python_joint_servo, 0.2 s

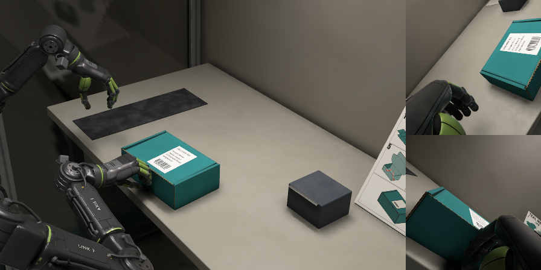R joints 49 16 -73 118 -18 -96 71, 494 8 42, 58 0 -82, 82 0 58, 8, tips 15 35 124, 21 58 125, 5 58 125, -13 59 122, -27 61 109. L joints 66 45 -31 103 67 -97 14, 516 238 172, 0 0 -100, -90 43 0, 46, tips 15 -16 124, 21 -77 126, 4 -77 125, -12 -78 122, -28 -81 110. Torso joints 294. Base. Camera -189 -1136 960, 53 68 -50, 79 -62 1
right.servo_j([0.853, 0.274, -1.272, 2.060, -0.314, -1.675, 1.237])
right.gripper.move(0.008)
right.move_thumb(0.015, 0.035, 0.124)
right.move_index(0.021, 0.058, 0.125)
right.move_middle(0.005, 0.058, 0.125)
right.move_ring(-0.013, 0.059, 0.122)
right.move_little(-0.027, 0.061, 0.109)
left.servo_j([1.146, 0.782, -0.541, 1.801, 1.176, -1.697, 0.246])
left.gripper.move(0.046)
left.move_thumb(0.015, -0.016, 0.124)
left.move_index(0.021, -0.077, 0.126)
left.move_middle(0.004, -0.077, 0.125)
left.move_ring(-0.012, -0.078, 0.122)
left.move_little(-0.028, -0.081, 0.110)
torso.move(0.294)
base.move(0.000, 0.000, 0.000)

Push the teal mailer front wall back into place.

right.servo_j([0.852, 0.275, -1.272, 2.062, -0.314, -1.673, 1.237])
right.move_index(0.021, 0.058, 0.126)
right.move_middle(0.004, 0.059, 0.126)
right.move_ring(-0.013, 0.060, 0.122)
right.move_little(-0.028, 0.062, 0.109)
left.servo_j([1.145, 0.781, -0.542, 1.803, 1.175, -1.697, 0.249])
left.move_index(0.021, -0.077, 0.125)
left.move_middle(0.004, -0.078, 0.125)
left.move_ring(-0.012, -0.077, 0.122)
